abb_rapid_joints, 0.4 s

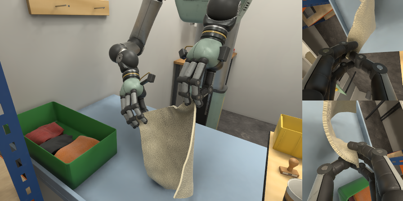R joints 4 20 -23 105 -44 -36 80, 525 -16 190, 49 60 -64, 86 -18 49, 0, tips 0 -3 142, 23 0 144, 0 13 147, -23 -2 143. L joints 102 33 -116 124 -67 -30 150, 520 141 315, 47 0 -88, -78 47 -42, 0, tips 0 2 142, 23 1 143, 0 -13 148, -23 2 144. Torso joints 939. Base. Camera 922 271 506, -76 -47 -44, -55 83 5
T_ROB_R: MoveAbsJ [4.2,20.4,-23.2,105.2,-43.6,-36.3,79.9], vmax, fine, tool0;
T_ROB_R: g_MoveTo 0.0;
T_ROB_R: Set_thumb [0.0,-2.6,142.0];
T_ROB_R: Set_index [23.0,-0.5,143.5];
T_ROB_R: Set_middle [0.0,13.0,147.3];
T_ROB_R: Set_ring [-23.0,-1.8,143.3];
T_ROB_L: MoveAbsJ [102.0,33.5,-116.0,123.9,-66.9,-30.4,149.5], vmax, fine, tool0;
T_ROB_L: g_MoveTo 0.0;
T_ROB_L: Set_thumb [0.0,1.9,142.5];
T_ROB_L: Set_index [23.0,1.1,143.2];
T_ROB_L: Set_middle [0.0,-13.1,148.5];
T_ROB_L: Set_ring [-23.0,1.6,143.5];
Set_torso [939.0];
Set_base [0.0,0.0,0.0];

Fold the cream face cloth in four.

T_ROB_R: MoveAbsJ [4.2,22.6,-23.7,115.1,-41.7,-49.7,80.9], vmax, fine, tool0;
T_ROB_R: Set_thumb [0.0,7.6,137.2];
T_ROB_R: Set_index [23.0,-2.7,143.7];
T_ROB_R: Set_middle [0.0,1.1,143.3];
T_ROB_R: Set_ring [-23.0,-2.8,143.3];
T_ROB_L: MoveAbsJ [99.8,34.4,-116.0,120.7,-65.0,-29.4,148.9], vmax, fine, tool0;
T_ROB_L: g_MoveTo 0.2;
T_ROB_L: Set_thumb [0.0,-7.3,137.1];
T_ROB_L: Set_index [23.0,0.8,143.3];
T_ROB_L: Set_middle [0.0,1.8,143.1];
T_ROB_L: Set_ring [-23.0,1.4,143.5];
Set_base [0.1,-0.1,0.0];
